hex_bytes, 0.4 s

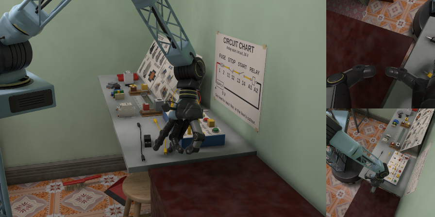R 68 509 994, -7 88 -46, -57 34 75, 20, tips 0 -23 158, 30 125 157, 0 20 160, -30 123 159. Camera 565, 0 34 94, 100 0 0

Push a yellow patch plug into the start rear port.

98A8EC832800800800DDE800800800800800800800800800800800800
